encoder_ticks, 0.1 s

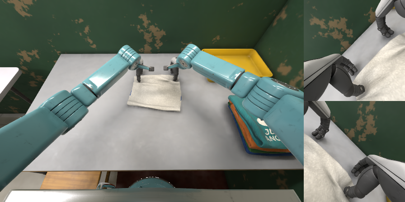R joints 71 16 -73 59 38 -55 46, 670 -118 15, -1 0 -100, 100 6 -1, 44, tips 15 14 124, 21 74 125, 4 73 125. L joints 62 3 -49 55 17 -63 38, 664 65 15, -1 0 -100, -100 5 1, 43, tips 15 -16 124, 21 -74 125, 4 -73 125. Torso joints 270. Base. Head 0 56. Camera 153 0 532, 56 0 -83, 0 -100 0
2859,2231,1216,2714,2476,1419,2572,44,15,14,124,21,74,125,4,73,125,2748,2083,1485,2671,2244,1330,2480,43,15,-16,124,21,-74,125,4,-73,125,270,0,0,2048,2048,2687

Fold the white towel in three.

2860,2224,1217,2697,2479,1428,2564,52,15,11,125,22,80,125,4,77,125,2751,2078,1485,2655,2243,1340,2478,52,16,-11,124,21,-81,125,5,-76,125,270,0,0,2048,2048,2686
